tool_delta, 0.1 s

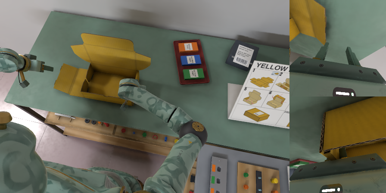R -42 881 429, 8 89 45, -98 -1 19, 9. L -472 822 507, 20 90 39, -97 14 19, 56. Base. Camera 903, 0 92 40, 100 0 0

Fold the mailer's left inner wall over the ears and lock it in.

R504499512501497501491 L519508536497501500500 B500500500
